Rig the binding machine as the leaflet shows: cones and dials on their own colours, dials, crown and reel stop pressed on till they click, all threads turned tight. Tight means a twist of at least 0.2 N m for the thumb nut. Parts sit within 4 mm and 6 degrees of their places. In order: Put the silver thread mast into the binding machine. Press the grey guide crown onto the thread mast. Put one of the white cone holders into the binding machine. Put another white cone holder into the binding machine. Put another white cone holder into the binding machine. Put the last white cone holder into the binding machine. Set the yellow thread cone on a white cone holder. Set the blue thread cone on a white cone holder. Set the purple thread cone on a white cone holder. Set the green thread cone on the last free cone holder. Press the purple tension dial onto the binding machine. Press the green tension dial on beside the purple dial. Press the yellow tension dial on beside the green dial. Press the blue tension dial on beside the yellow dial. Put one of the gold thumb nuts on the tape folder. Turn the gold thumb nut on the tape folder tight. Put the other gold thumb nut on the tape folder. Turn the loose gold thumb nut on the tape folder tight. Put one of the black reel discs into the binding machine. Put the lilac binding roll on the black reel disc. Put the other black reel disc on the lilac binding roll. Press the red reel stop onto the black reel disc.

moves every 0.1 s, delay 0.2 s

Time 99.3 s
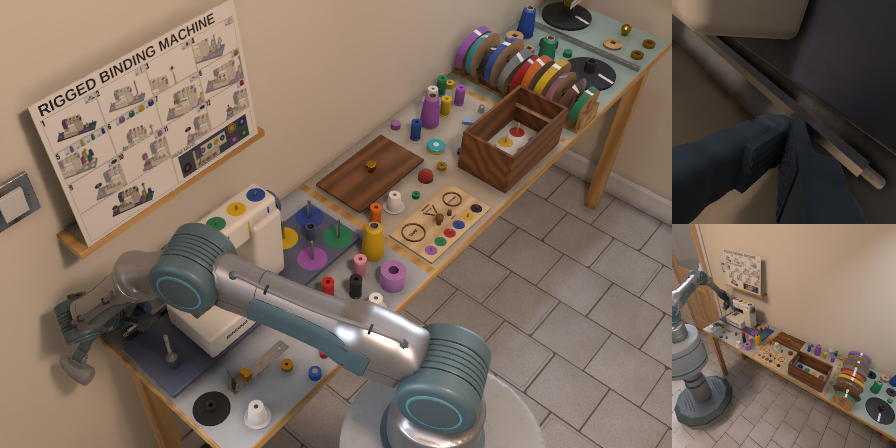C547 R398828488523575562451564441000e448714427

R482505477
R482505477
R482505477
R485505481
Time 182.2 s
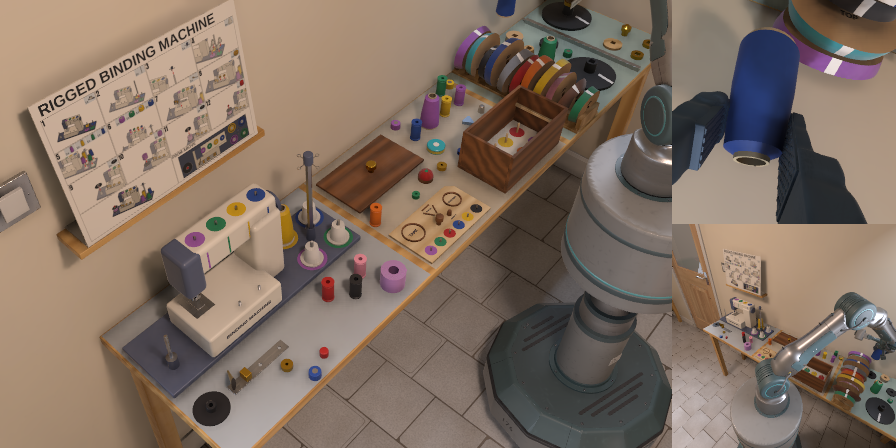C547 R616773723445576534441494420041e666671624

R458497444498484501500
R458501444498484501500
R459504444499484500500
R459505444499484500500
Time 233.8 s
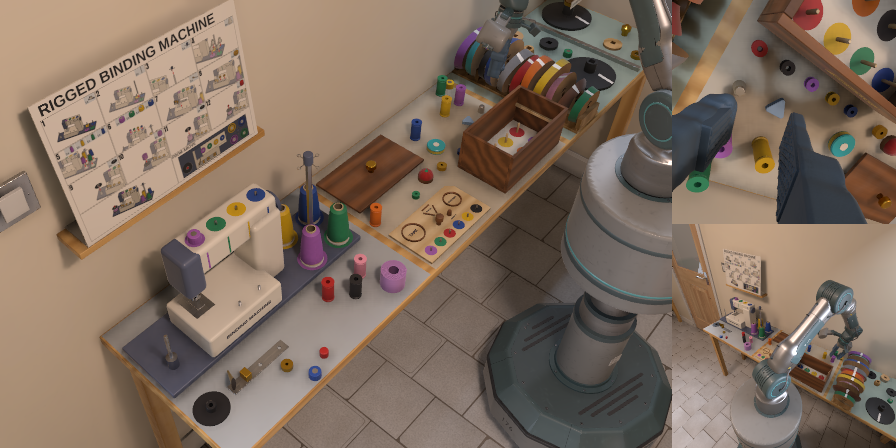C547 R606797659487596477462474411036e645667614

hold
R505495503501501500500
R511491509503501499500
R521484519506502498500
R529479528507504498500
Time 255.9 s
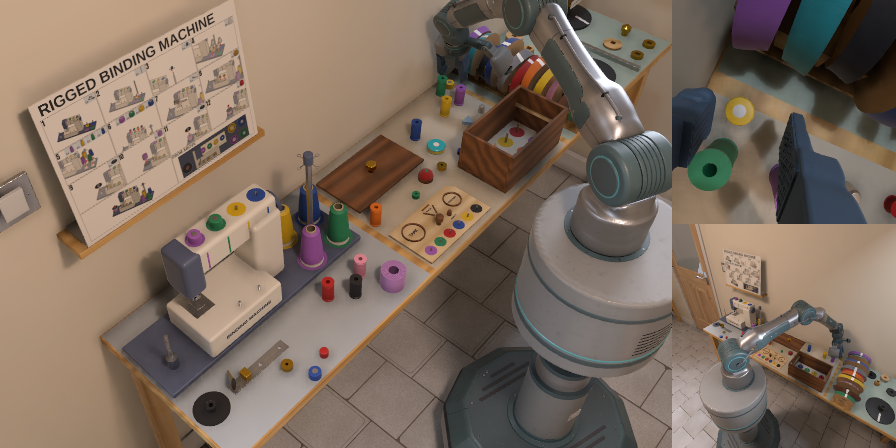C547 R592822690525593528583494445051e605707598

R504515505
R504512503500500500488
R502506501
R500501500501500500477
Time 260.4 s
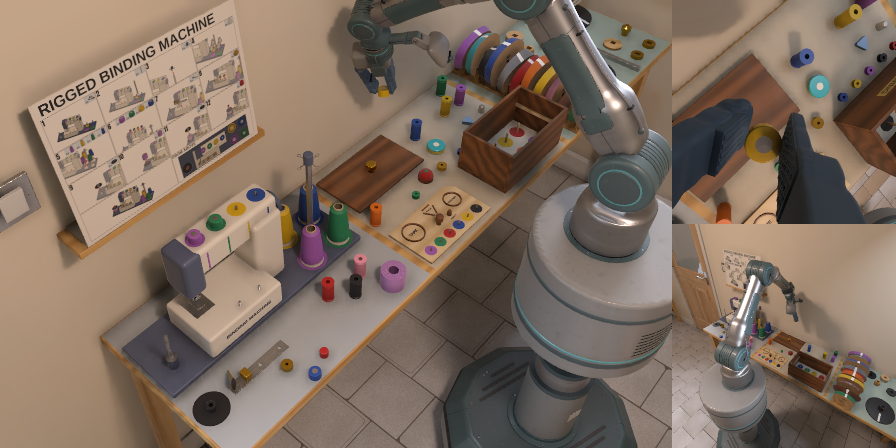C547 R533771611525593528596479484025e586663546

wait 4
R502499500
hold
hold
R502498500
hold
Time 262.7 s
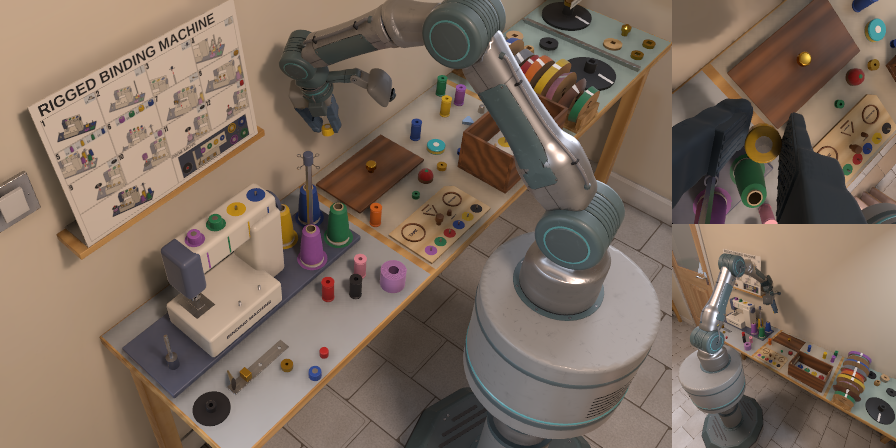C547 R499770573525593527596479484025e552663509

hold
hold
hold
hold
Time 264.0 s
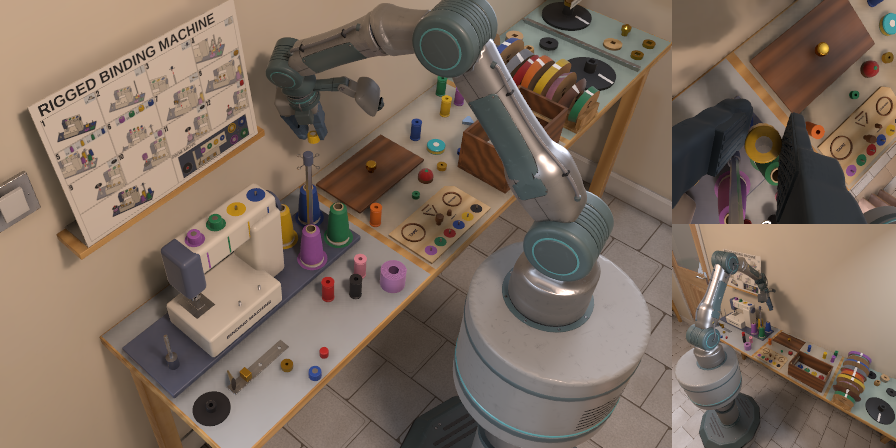C547 R492767565521593530598483486025e549660500

R476477453503491506500
R473488449501491504500
R469500449500492502500
R465506451500493501500
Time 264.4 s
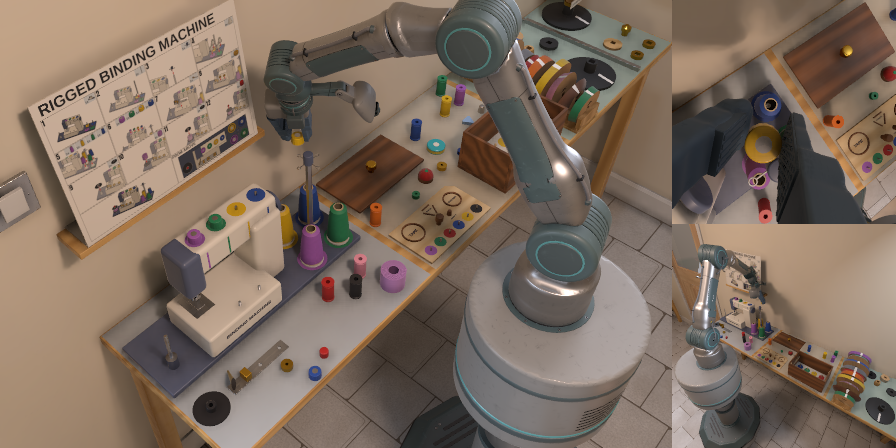C547 R483756549507592538600493497025e555652489

R463510454500493500500
R462511456500493501500
R465512461499494501500
R470510468499496500500
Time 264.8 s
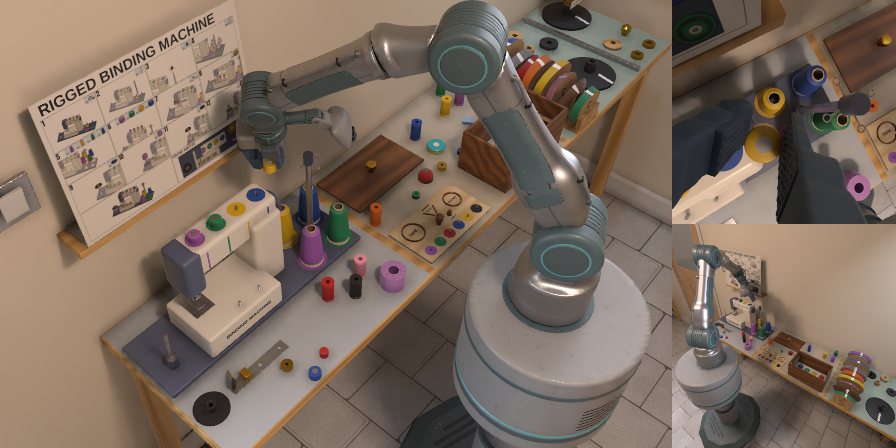C547 R466758527502592539599494509025e546656480

R479508478499497499500
R488505487499498500500
R496501494
R500498498
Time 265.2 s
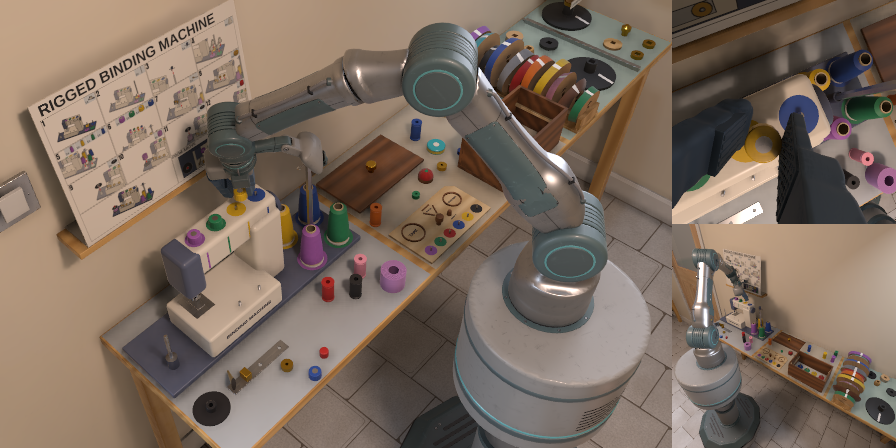C547 R455762516501592539599494514025e540660477

hold
hold
R501504500501500500500
R501510501503500500500
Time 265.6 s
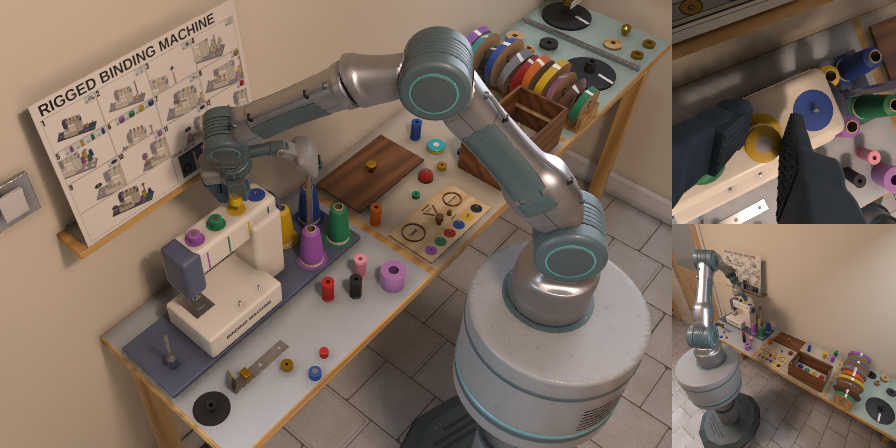C547 R454763514500593538599494515025e539661476

R501515500
R501516500
R501515500
R502512499
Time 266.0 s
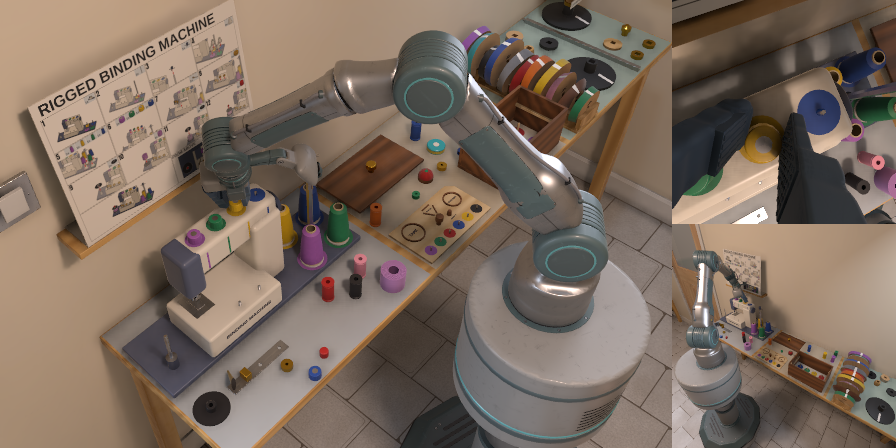C547 R454768514500591540599494515025e537662476

R502514500
R502513500
R502509500
R502504499
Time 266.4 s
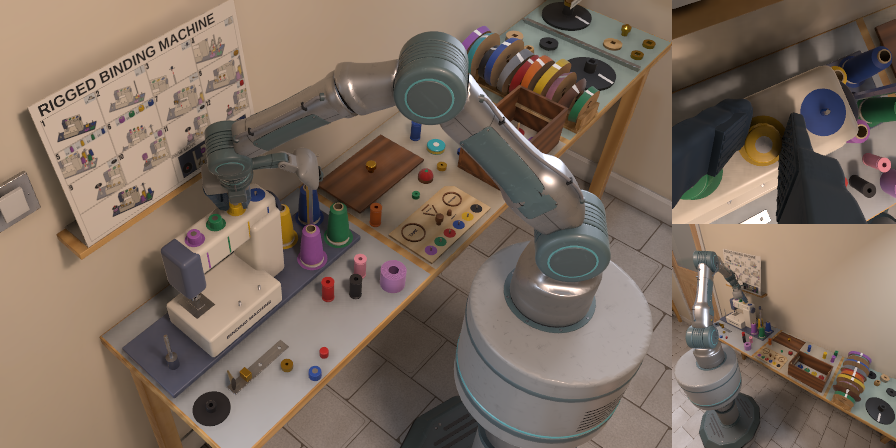C547 R454769515498592540599496515025e536663476

R502500499
R502496499
R502495499
hold
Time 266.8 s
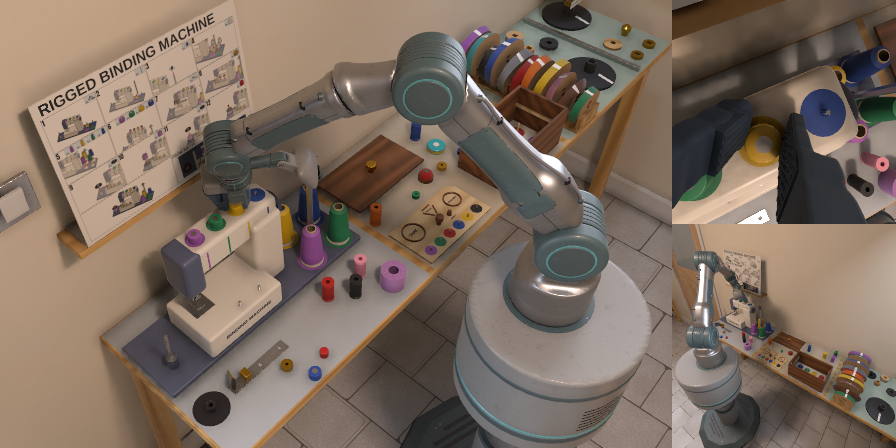C547 R453769515499592540599494515025e536663476

hold
R502498499500500500500
hold
hold
hold
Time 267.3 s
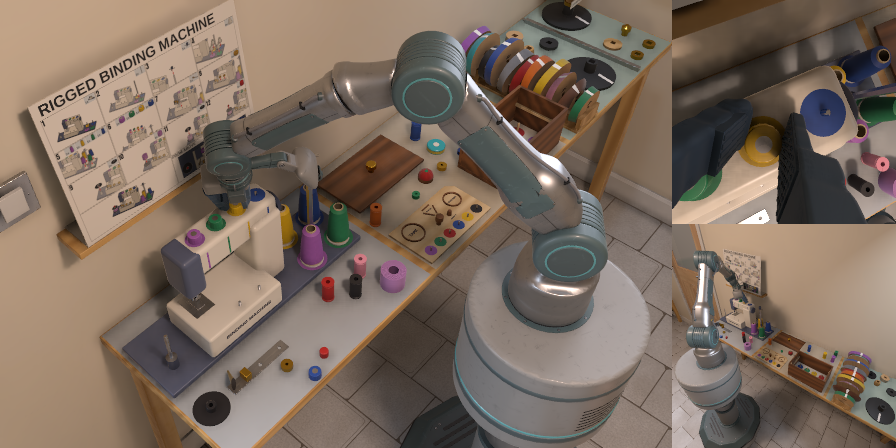C547 R454769515499592540599495515025e537663476

R502498500500500500500
hold
hold
hold
R501498500500500500511
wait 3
R502497499
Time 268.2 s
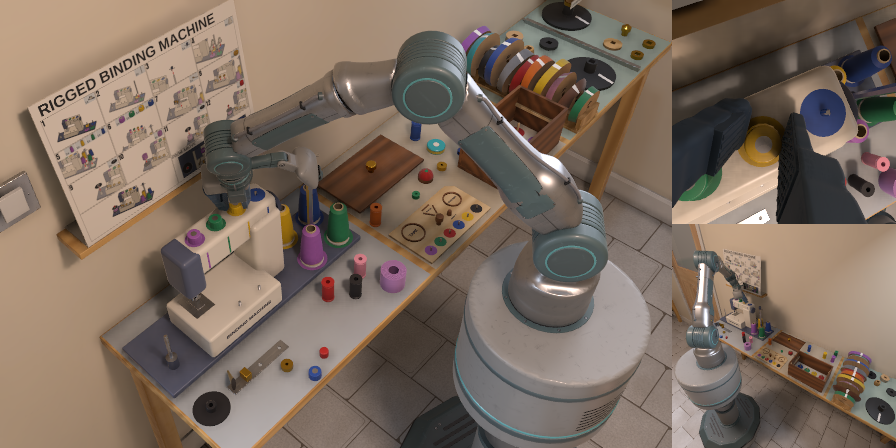C547 R454769515499592540599495515036e537663476

R504491496500500499500
R507484491500499499500
R514482482498496501500
R522487472495493501500
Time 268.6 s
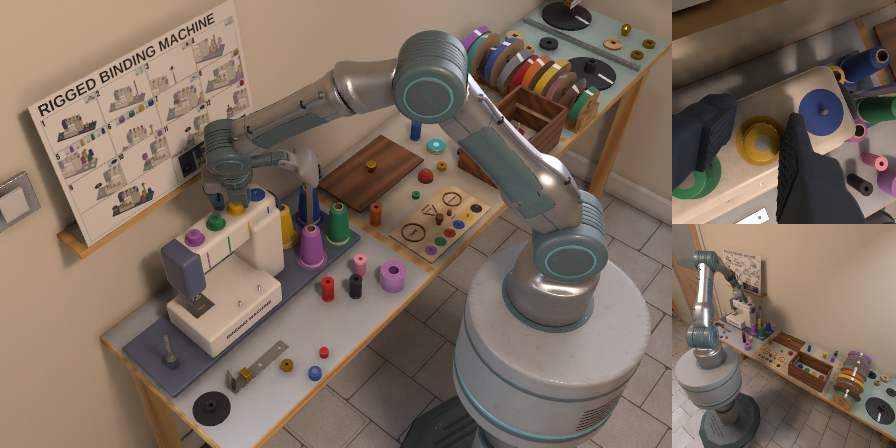C547 R454767514500592540599494515036e538661475

R530501462492489500500
R534518456490486498500
R533533455489485496500
R530540456489485494500
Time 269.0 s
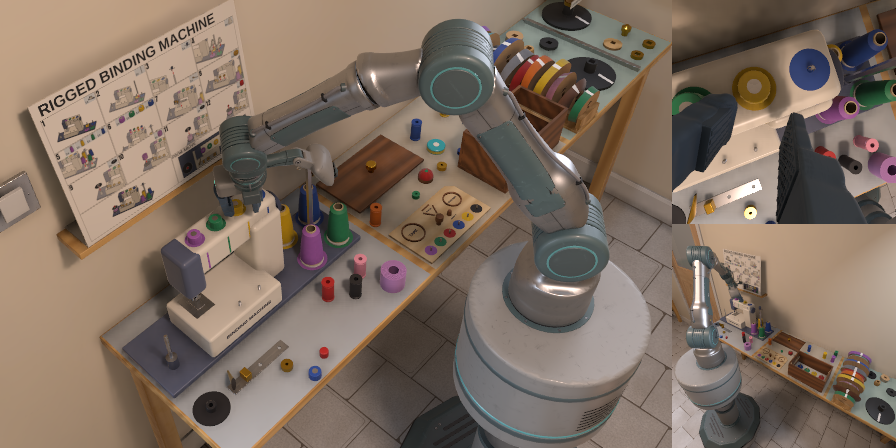C547 R463765501495594532596496527036e549653471

R528545457489486492500
R528547458489486492500
R527547460489486492500
R527547460489486492500
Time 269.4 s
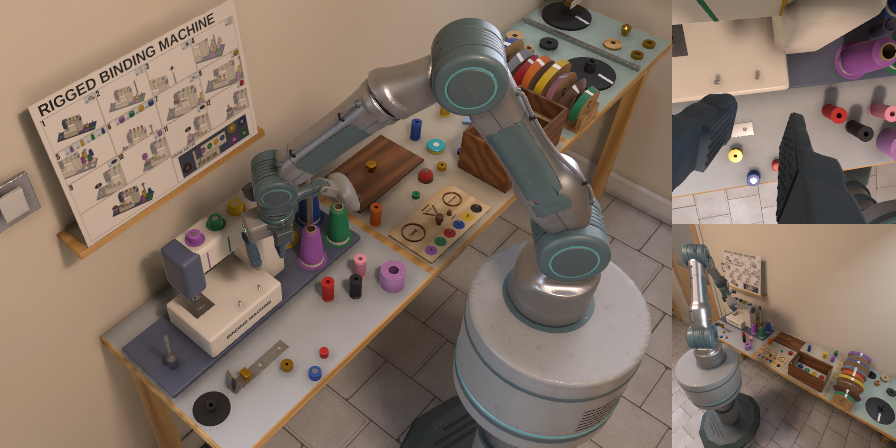C547 R475782483498598517588494547036e546655468

R527547460490486492500
R526546461490487493500
R524541465491488494500
R520534471492490494500
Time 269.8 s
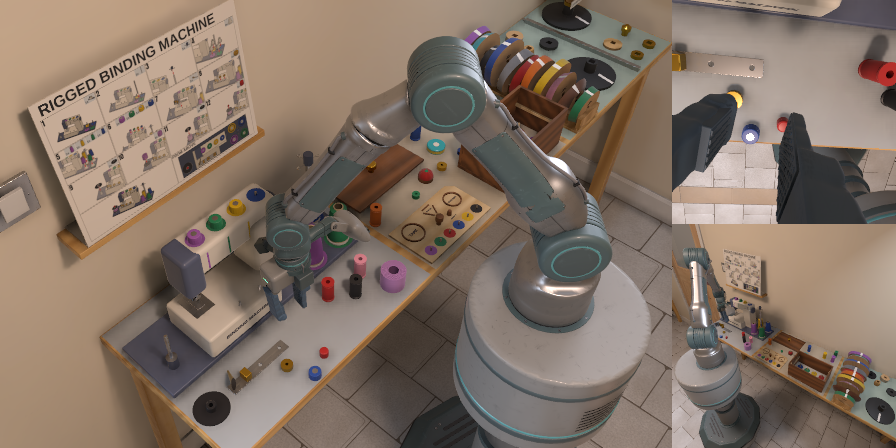C547 R486802467507600504576492565036e537662465

R514524479494493496500
R509514487496496498500
R505505494
hold
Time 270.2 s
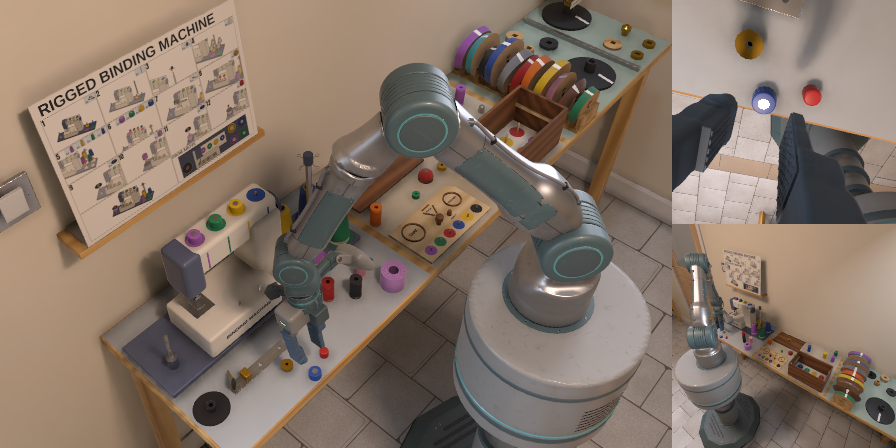C547 R493815456514599495566494575036e530668462

hold
hold
hold
R502503500
R502509499
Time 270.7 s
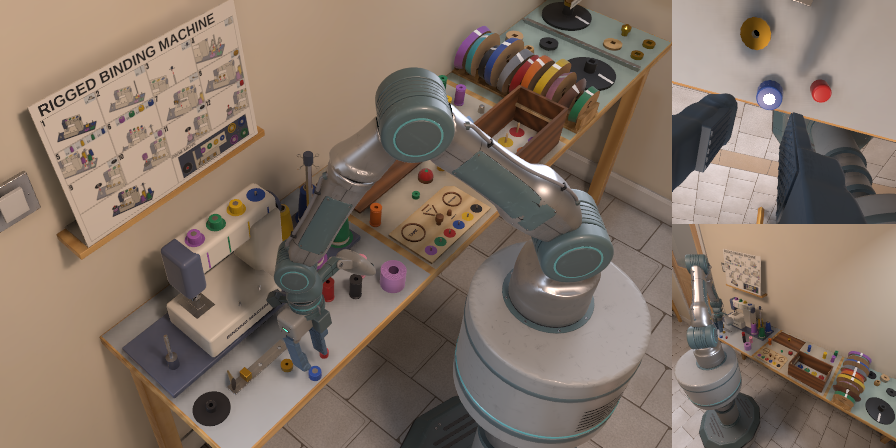C547 R493816455514599494566495575036e530669462

R503518499
R504524498
R505526498
R505523498
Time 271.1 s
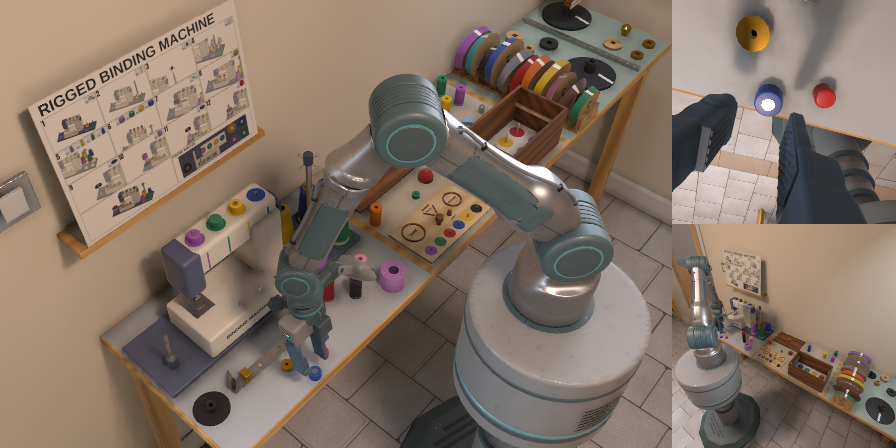C547 R494821455514599494566495575036e528671461

R504518499
R503513499
R501506498
R500501498
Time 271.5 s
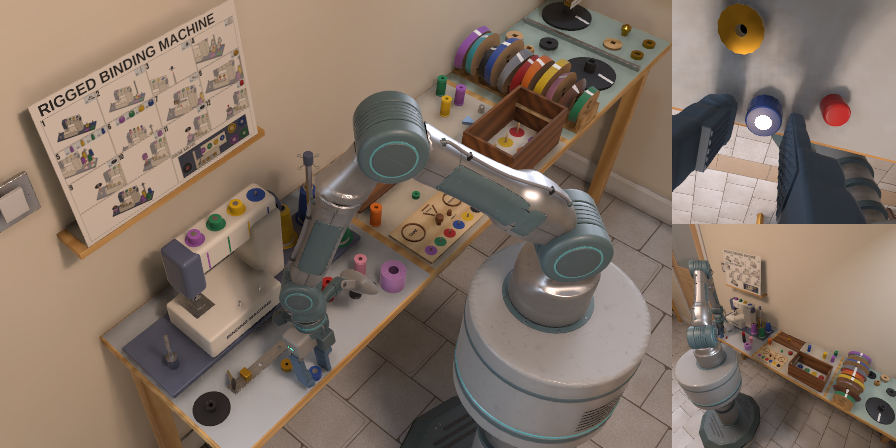C547 R495831454515599494566495575036e521679460

hold
R501499499
R501499499500500500477
hold
hold
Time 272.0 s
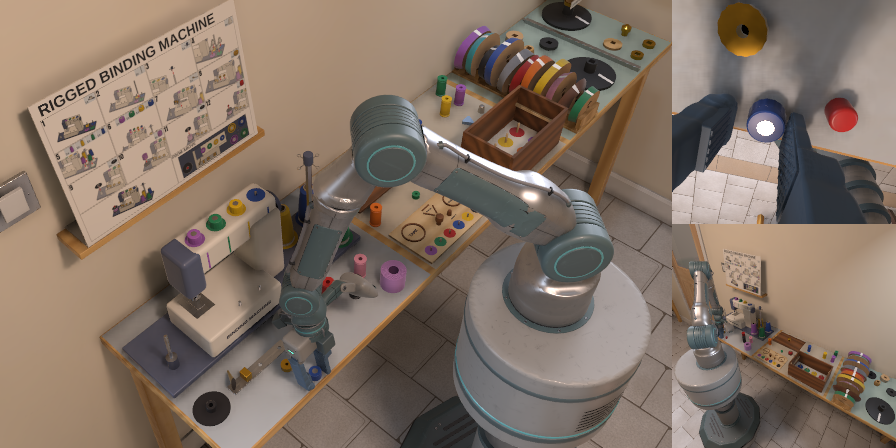C547 R495832454514599494566495575036e521680460

hold
hold
hold
hold
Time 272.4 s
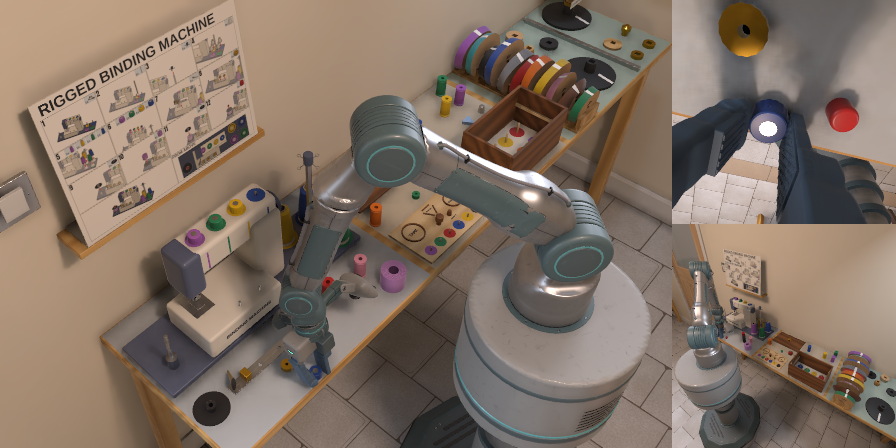C547 R495832454514599494566495575025e521680460

hold
R501492500
R500483502500502500500
R498470507500508500500
R495462513500515500500
R490455521500524500500
R487452527500532500500
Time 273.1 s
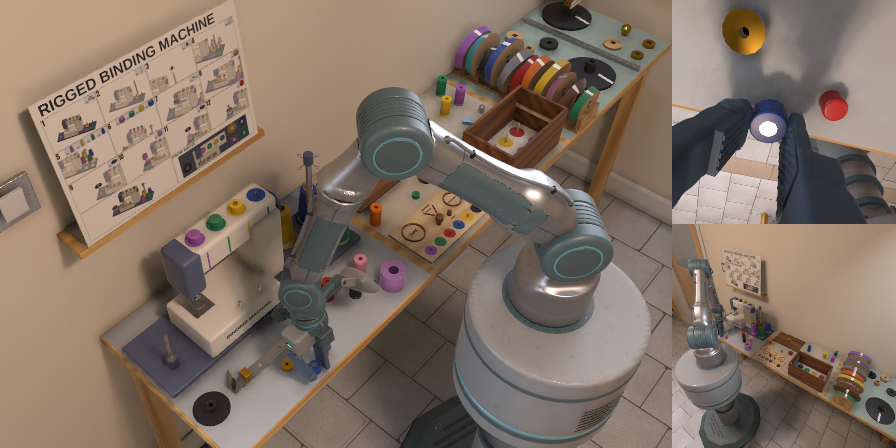C547 R494826455514599494569495572025e524675461

R484452531500536500500
R484454532500537500500
R484455533500538500500
R484455533500538500500
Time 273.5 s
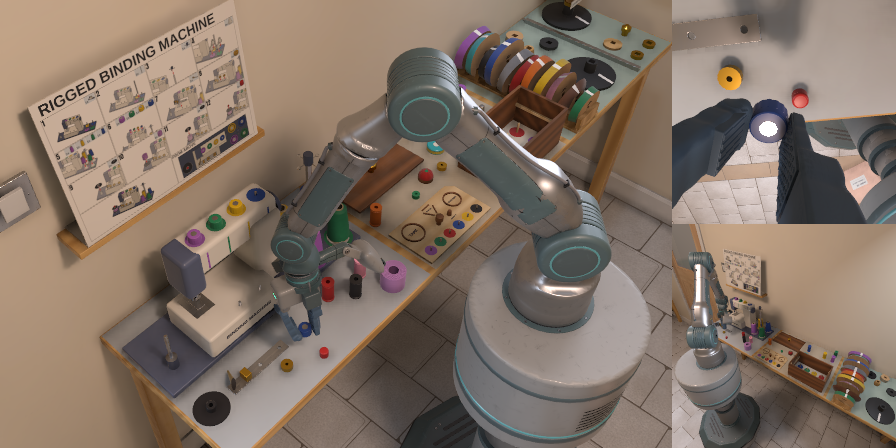C547 R489807465510599489593495537025e535664470

R483455533500538500500
R483456533501538500500
R483456534501538501500
R482457535501538502500
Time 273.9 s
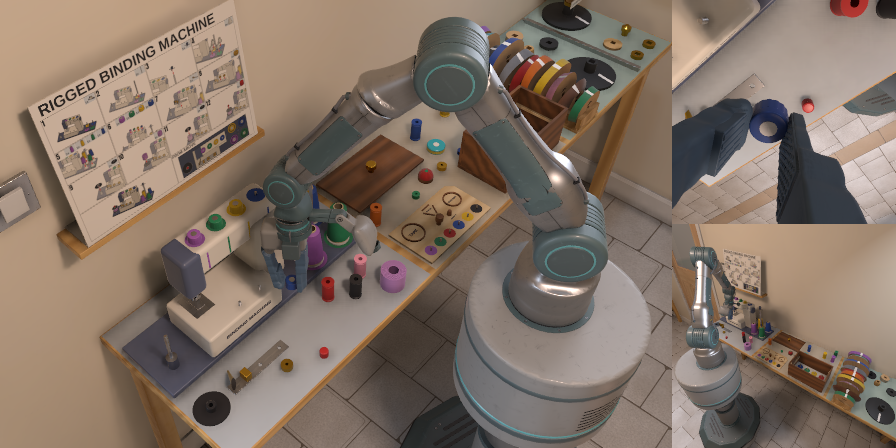C547 R482789479503599485598495483025e545656477

R481459536501538502500
R480463537502538501500
R477470540501538500500
R474478542500536500500
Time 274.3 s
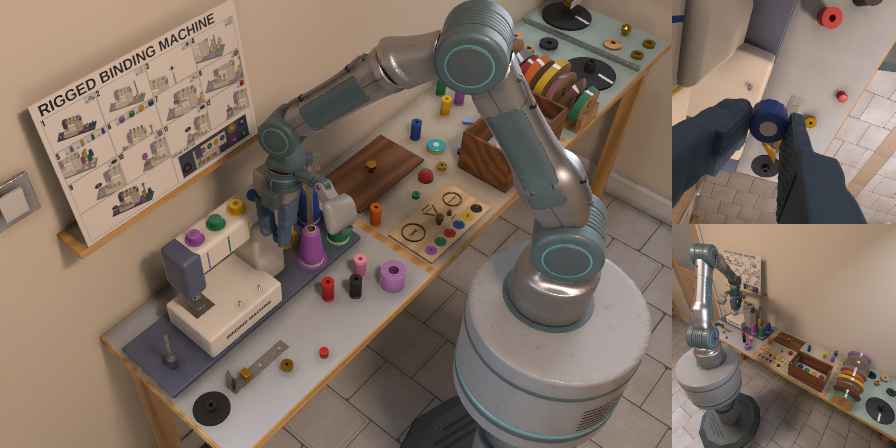C547 R474772494494599487575497434025e553652481

R475489539499532501500
R478497533499526501500
R485501523499518501500
R491502513499511500500
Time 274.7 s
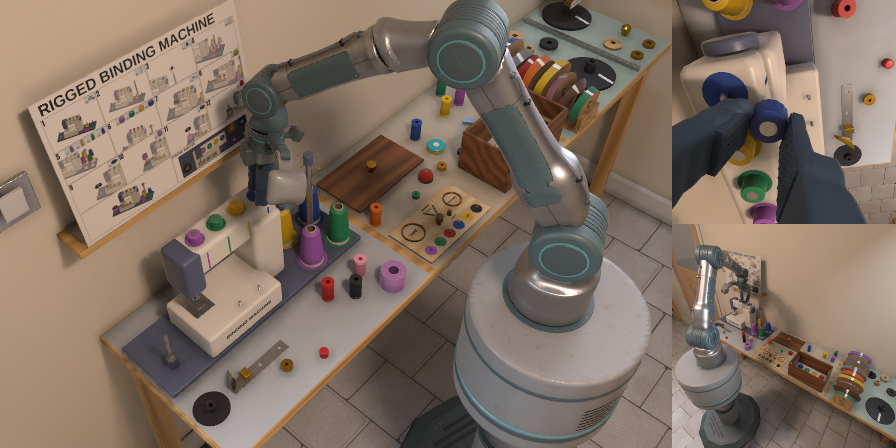C547 R463763510489599492533496406025e550655486

R497501505
hold
R502499500501500501500
hold
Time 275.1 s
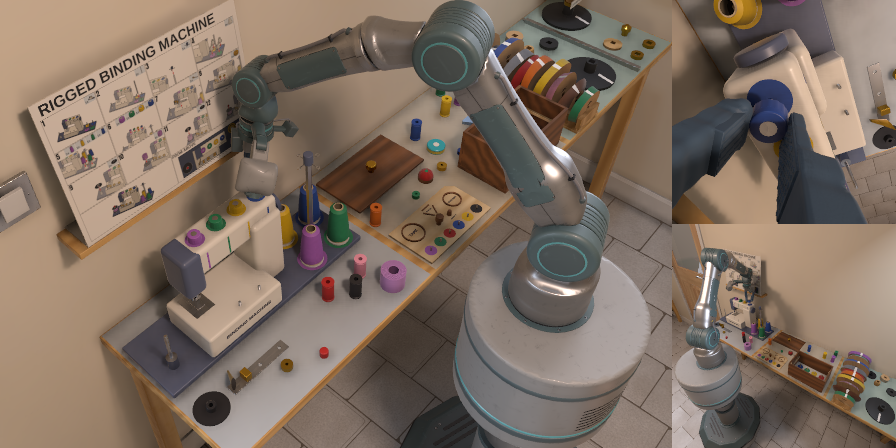C547 R459764517488599493515495401025e546658489

hold
R501504500
R502511500
R502515500
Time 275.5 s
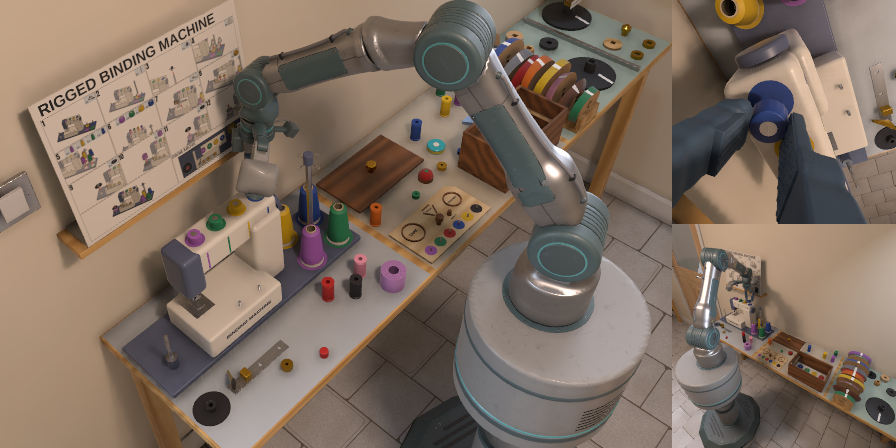C547 R459764517487599493515495401025e547658489

R502515500
R501514500
R501513500
R502514499
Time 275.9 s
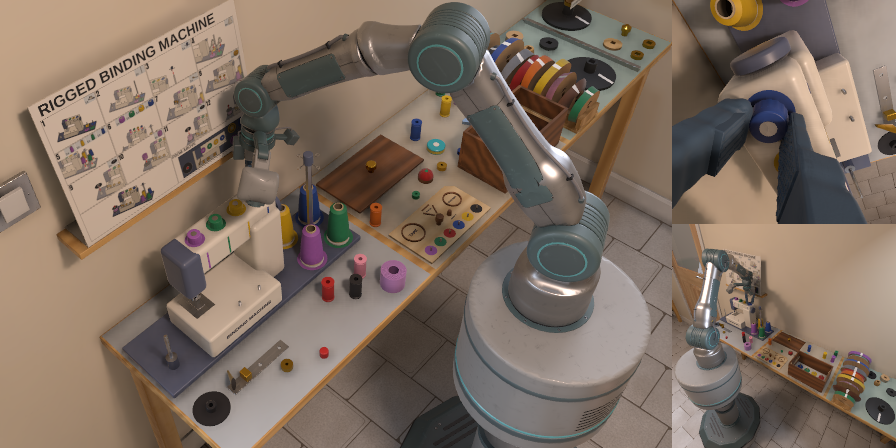C547 R459770518487599493515495401025e545659490

hold
R501509500
R502505500
R502501500
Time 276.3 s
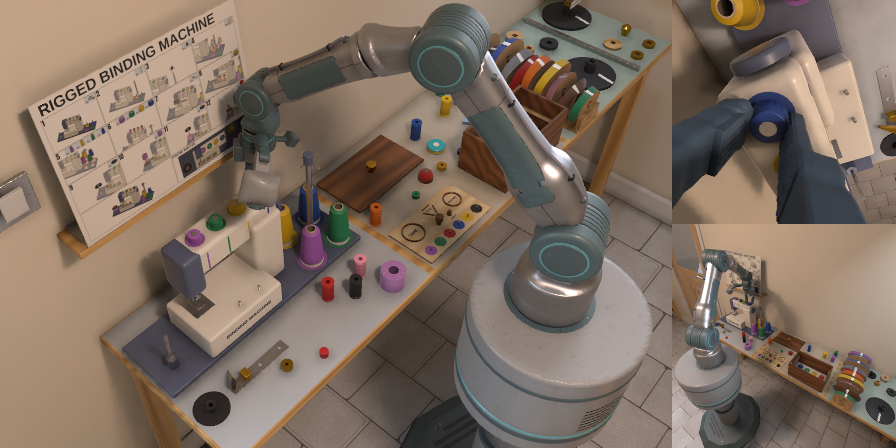C547 R459770517487599494515496401025e544660490

R502497500
R502496500
hold
hold
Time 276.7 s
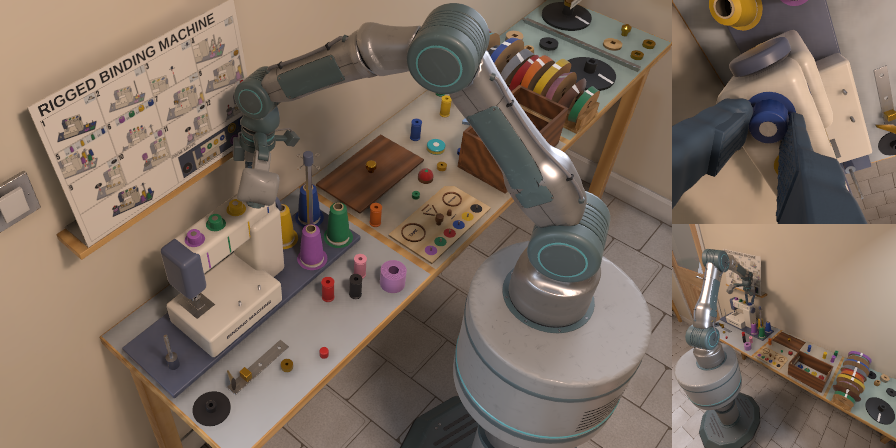C547 R459770517487599493515495401025e544660490

R502498499
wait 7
R502498499500500500511
hold
hold
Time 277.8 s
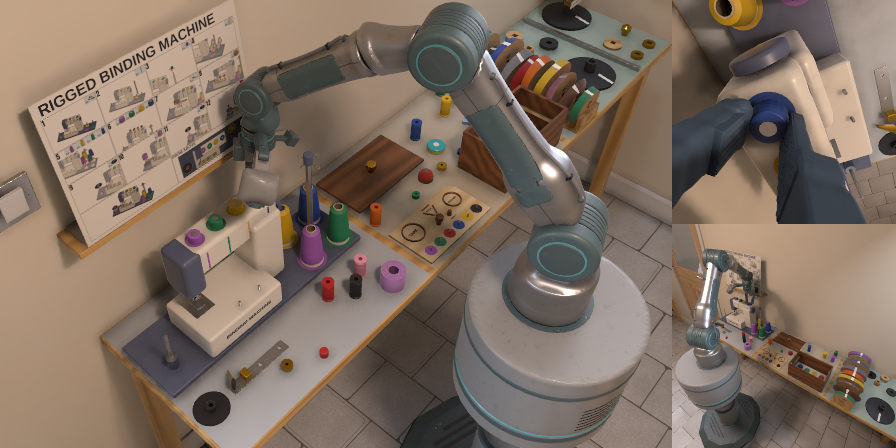C547 R459770517487599493515495401025e545659490

hold
R501497500
R502491499
R504483494501502501500
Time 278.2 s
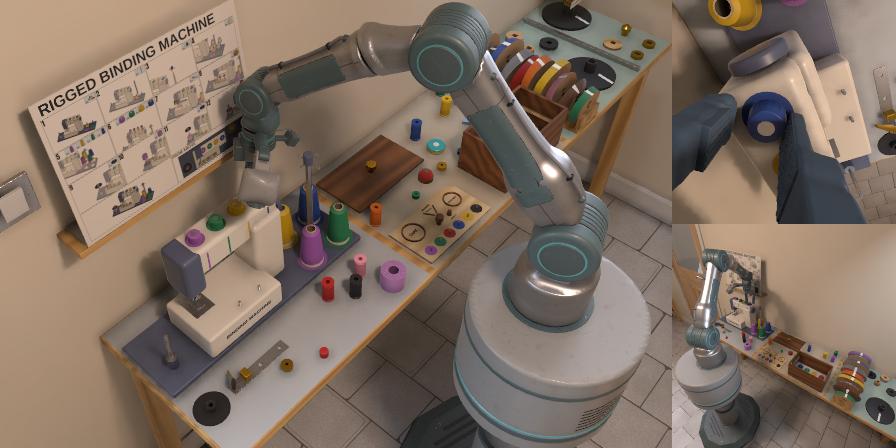C547 R459770517487599493515495401036e545659490

R507479482504506501500
R508482467506511501492
R507496452507515502500
R506513443506519502489
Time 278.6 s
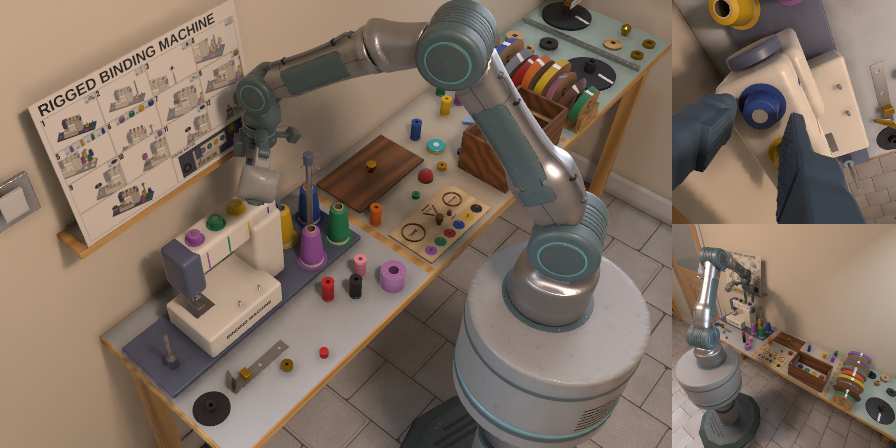C547 R460765515486599496511497401036e548656487

R504528441504520502500
R502537444501519502500
R500544448499518502500
R499546450498518502500
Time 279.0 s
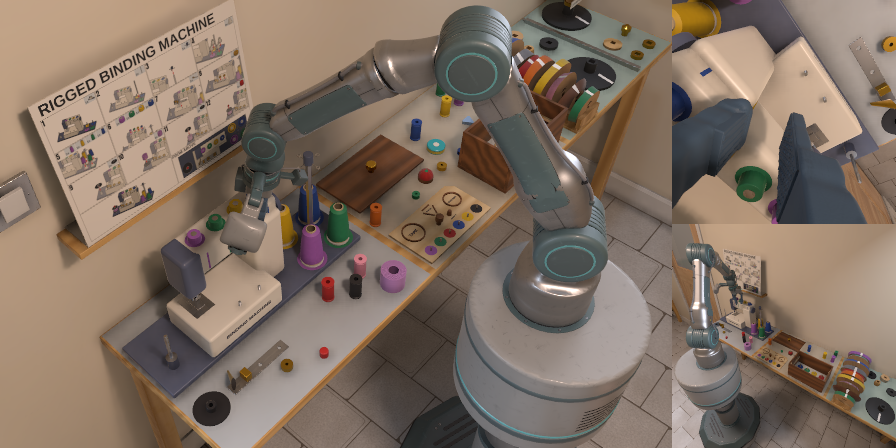C547 R462771490485598510483507402025e549653472

R498547450498518502500
R497547450498517503500
R497548451498517503500
R497547452498517503500
